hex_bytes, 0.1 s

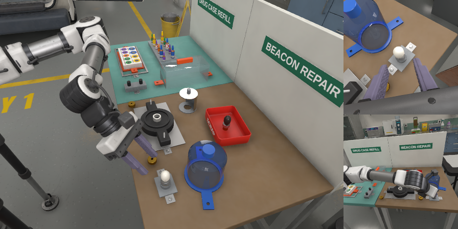R -58 451 317, 61 76 -24, -37 0 -93, 45. Camera 1322, 1 68 74, 100 -1 0

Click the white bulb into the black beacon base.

7FD8057FB80080080097A
